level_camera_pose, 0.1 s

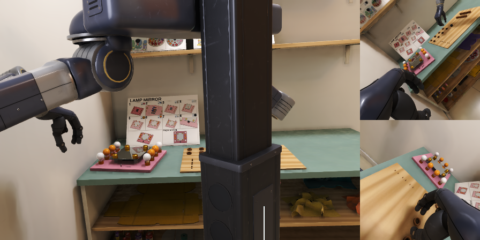R 178 360 1289, -1 100 1, -100 -1 -9, 32, tips 15 23 124, 24 70 125, 6 70 125, -10 40 66, -21 39 60. L -339 216 796, 4 99 13, -29 14 -95, 41, tips 15 -19 124, 24 -75 125, 6 -74 125, -10 -40 66, -21 -39 60. Base. Camera 460, -1 20 98, 100 6 0
R544590572499600501400499491032t500500500i500500500m500500500r500500500l500500500 L415554449504599513471514405041t500500500i500500500m500500500r500500500l500500500 B500500500

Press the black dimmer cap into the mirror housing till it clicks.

R557592573500600500401500483032m500499500r500500499
